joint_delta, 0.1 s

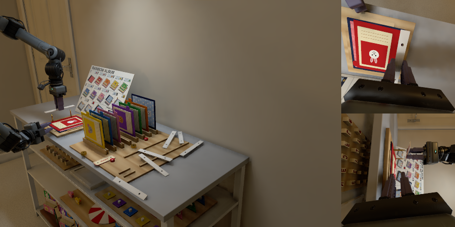R joints -26 -7 -5 64 -36 38 43, 284 -1 44, 86 50 -6, -5 20 98, 17. L joints 61 25 -101 86 -64 -24 148, 402 118 87, -1 -1 -100, -1 100 -1, 19. Torso joints 631. Base. Camera -167 -1313 555, 66 67 -34, 71 -71 -1

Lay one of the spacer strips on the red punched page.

R500501500499500501500500 L494488499485506498496495
